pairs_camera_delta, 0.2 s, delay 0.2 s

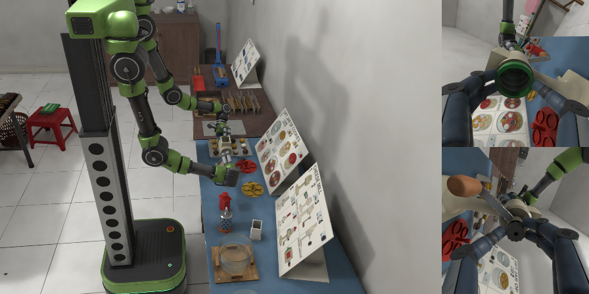R 33 52 1710, -14 -59 80, -32 -74 -60, 24, tips 0 -22 145, 12 19 145, -12 21 146. L 17 -29 1826, 13 57 -81, -36 79 50, 49, tips 0 33 145, 12 -34 146, -12 -33 146. Base. Camera 1961, 3 -81 -58

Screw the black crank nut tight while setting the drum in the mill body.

R: position x=+1 y=+2 z=+1 rotation rx=+1.1 ry=+7.7 rz=-9.2 grip=-11 thumb thumb_x=+0 thumb_y=+11 thumb_z=-4 index index_x=+0 index_y=-8 index_z=-2 middle middle_x=+0 middle_y=-11 middle_z=-3 | L: position x=+0 y=+0 z=+0 rotation rx=-0.9 ry=-5.3 rz=+8.4 grip=-15 thumb thumb_x=+0 thumb_y=-34 thumb_z=-11 index index_x=+0 index_y=+30 index_z=-10 middle middle_x=+0 middle_y=+27 middle_z=-8 | base forward=+0 left=+0 turn_left=+0.0
